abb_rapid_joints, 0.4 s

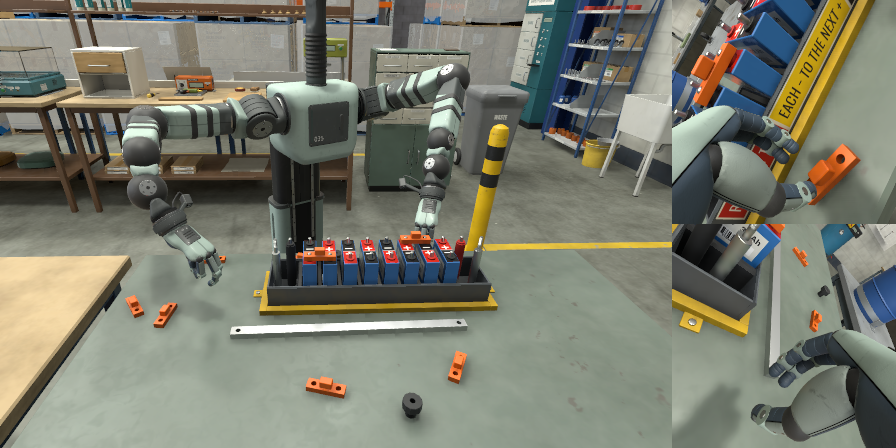R joints 151 85 27 83 55 -25 -116, 449 -502 98, 0 1 -100, 86 50 1, 27, tips 13 20 104, 20 59 105, 6 59 105, -8 34 55. L joints 115 18 42 98 16 0 -58, 535 25 57, 1 0 -100, -64 76 -1, 28, tips 12 -19 105, 20 -59 105, 5 -60 106, -8 -34 56. Torso joints 785. Base. Camera 1135 -636 572, -74 49 -47, 54 84 2
T_ROB_R: MoveAbsJ [150.6,85.0,27.3,82.7,55.4,-24.6,-116.2], vmax, fine, tool0;
T_ROB_R: g_MoveTo 27.1;
T_ROB_R: Set_thumb [13.0,19.6,104.4];
T_ROB_R: Set_index [20.3,59.1,105.3];
T_ROB_R: Set_middle [5.8,59.5,105.2];
T_ROB_R: Set_ring [-8.3,33.7,55.2];
T_ROB_L: MoveAbsJ [115.4,18.2,42.4,97.9,15.7,0.3,-58.0], vmax, fine, tool0;
T_ROB_L: g_MoveTo 27.6;
T_ROB_L: Set_thumb [12.3,-19.1,104.5];
T_ROB_L: Set_index [19.8,-58.8,105.2];
T_ROB_L: Set_middle [5.0,-59.7,105.6];
T_ROB_L: Set_ring [-7.9,-34.0,55.7];
Set_torso [785.5];
Set_base [0.0,0.0,0.0];

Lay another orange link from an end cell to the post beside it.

T_ROB_R: MoveAbsJ [127.3,71.5,18.2,54.3,37.2,-61.7,-137.1], vmax, fine, tool0;
T_ROB_R: g_MoveTo 27.7;
T_ROB_R: Set_thumb [13.2,19.1,104.3];
T_ROB_R: Set_index [20.3,58.9,105.3];
T_ROB_R: Set_ring [-8.3,33.5,54.9];
T_ROB_L: MoveAbsJ [115.5,18.3,42.4,98.2,15.7,0.5,-57.9], vmax, fine, tool0;
T_ROB_L: Set_thumb [12.5,-18.3,104.5];
T_ROB_L: Set_index [19.8,-59.4,105.2];
T_ROB_L: Set_middle [4.9,-59.8,105.6];
T_ROB_L: Set_ring [-7.9,-34.0,55.8];
Set_base [0.0,0.1,0.0];
